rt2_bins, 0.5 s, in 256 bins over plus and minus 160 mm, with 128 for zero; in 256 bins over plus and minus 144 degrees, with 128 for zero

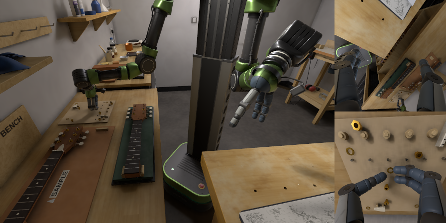R 449 -501 22, -2 -2 -100, 72 69 -2, 13, tips 0 -16 130, 12 14 131, -12 15 131. L 441 323 274, 27 -9 -96, 91 -31 29, 126, tips 0 75 145, 12 -74 147, -12 -74 147. Base. Camera 880 360 557, -67 -49 -56, -58 81 -2

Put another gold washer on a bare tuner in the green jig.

0 128 128 122 128 128 128 228 128 128 128 128 128 128 128 128 128 128 128 128 128 128 128 0 128 128 128 128 128 128 128 128 128 128 128 128
